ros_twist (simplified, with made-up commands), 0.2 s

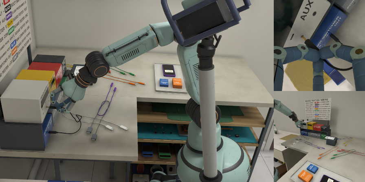R 509 275 1003, 58 21 -79, -74 -27 -62, 1, tips 0 -8 130, 8 3 133, -8 2 134. Base. Camera -55 1137 1683, 24 -83 -51, -95 -31 6

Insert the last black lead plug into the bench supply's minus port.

twist: {linear: {x: 0.014, y: 0.003, z: 0.005}, angular: {x: 0.00, y: 0.00, z: 0.00}}
gripper: {position: 0.000}
thumb: {thumb_x: 0.000, thumb_y: 0.000, thumb_z: 0.000}
index: {index_x: 0.000, index_y: 0.000, index_z: 0.000}
middle: {middle_x: 0.000, middle_y: 0.000, middle_z: 0.000}
cmd_vel: {linear: {x: 0.000, y: 0.000}, angular: {z: 0.00}}
